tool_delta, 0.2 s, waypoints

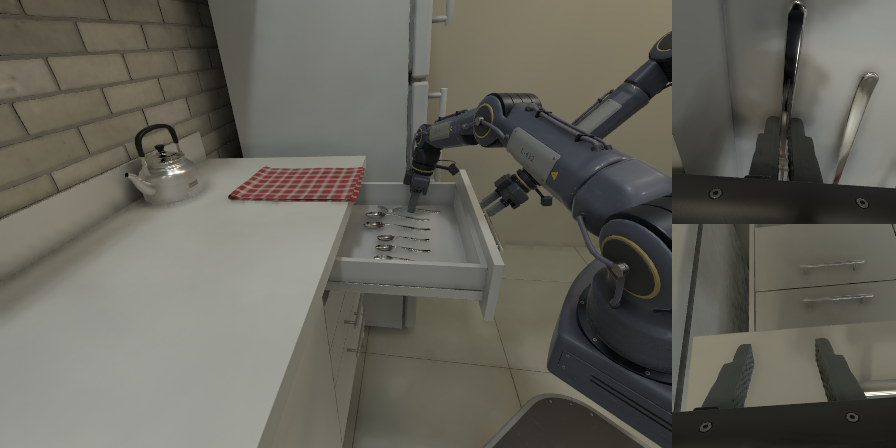R 395 468 856, -70 70 14, -20 0 -98, 51. L 199 464 907, -21 98 4, -20 0 -98, 7. Camera 477, -4 48 87, 100 8 0

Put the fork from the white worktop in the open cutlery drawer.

R500500500 L500500500500500500494
